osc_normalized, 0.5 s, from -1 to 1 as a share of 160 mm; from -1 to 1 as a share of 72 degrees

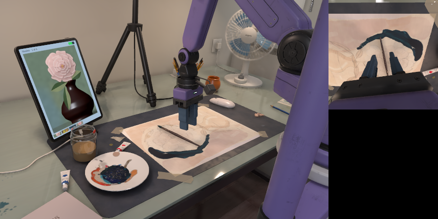R 422 -93 67, -13 -2 -99, -19 98 0, 36. Camera -115 476 468, 69 -59 -42, -63 -78 7

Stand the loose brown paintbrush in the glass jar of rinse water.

[-0.005, -0.004, -0.270, 0.000, 0.000, -0.006, 0.23]
